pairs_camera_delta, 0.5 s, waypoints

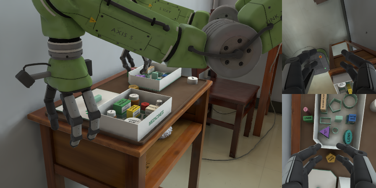R -15 -104 1101, 4 82 57, 91 20 -35, 39, tips 18 -28 147, 18 27 147, -18 27 147, -18 -27 147. L -137 69 561, -2 93 37, -65 -29 70, 64, tips 18 40 147, 18 -40 147, -18 -40 146, -18 40 146. Base. Camera 405, 2 -93 -37

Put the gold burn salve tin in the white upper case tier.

R: position x=-10 y=+44 z=-17 rotation rx=+5.0 ry=-0.5 rz=-5.4 grip=+3 thumb thumb_x=+0 thumb_y=-1 thumb_z=+0 index index_x=+0 index_y=+1 index_z=+0 middle middle_x=+0 middle_y=+2 middle_z=+0 ring ring_x=+0 ring_y=-2 ring_z=+0 | L: position x=+0 y=+0 z=+0 thumb thumb_x=+0 thumb_y=+0 thumb_z=+0 middle middle_x=+0 middle_y=+0 middle_z=+0 ring ring_x=+0 ring_y=+0 ring_z=+0 | base forward=+0 left=+0 turn_left=+0.0
